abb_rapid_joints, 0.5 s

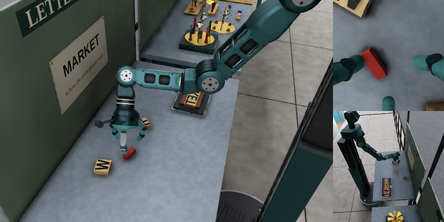R joints -25 27 66 40 -92 93, 457 254 903, 0 -1 -100, 41 -91 1, 69, tips 0 -43 153, 37 22 153, -37 21 153. Torso joints 811. Base. Camera 13 845 1674, 34 -68 -65, -88 -48 4
MoveAbsJ [-25.2,27.0,65.7,39.6,-91.6,92.8], vmax, fine, tool0;
g_MoveTo 68.9;
Set_thumb [0.0,-42.7,152.8];
Set_index [37.3,21.5,152.8];
Set_middle [-36.8,21.2,152.8];
Set_torso [811.2];
Set_base [0.0,0.0,0.0];

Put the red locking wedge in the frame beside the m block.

MoveAbsJ [-26.4,28.3,63.4,40.1,-90.2,92.0], vmax, fine, tool0;
Set_thumb [0.0,-42.0,152.8];
Set_index [36.7,20.9,152.8];
Set_middle [-36.6,21.0,152.7];
Set_base [-0.1,0.0,0.0];
